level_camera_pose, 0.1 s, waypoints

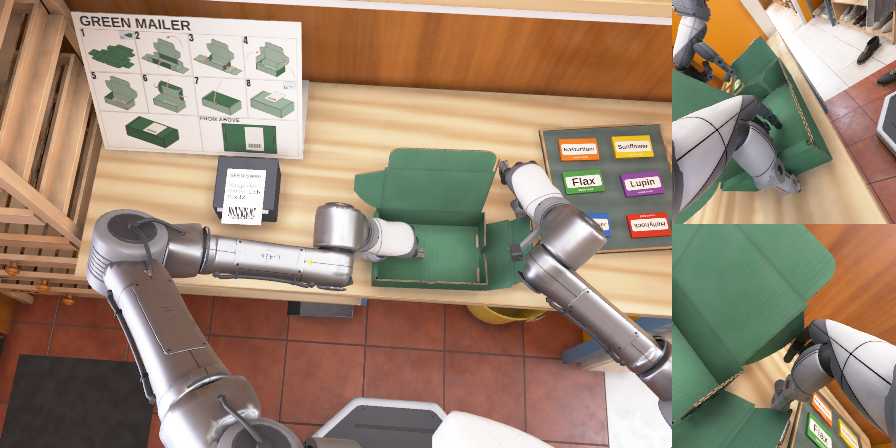R 325 1151 463, 1 97 26, -33 -24 91, 18, tips 16 27 122, 17 75 124, 7 47 80, -11 44 72. L 104 1230 358, -1 100 7, -100 -1 -8, 59, tips 10 -1 134, 16 -104 134, 7 -47 79, -11 -43 70. Base. Camera 1246, 0 94 33, 100 1 0
R581788366501597526467476591018t500500500i500500500m500500500r500500500 L526807340499600507400499492059t500500500i500500500m500500500r500500500 B500500500

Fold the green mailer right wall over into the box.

R581788366502597525467476592017t500500499i500500499r499500500 L525810340494600507401495491055i500504501m500500499r500500499
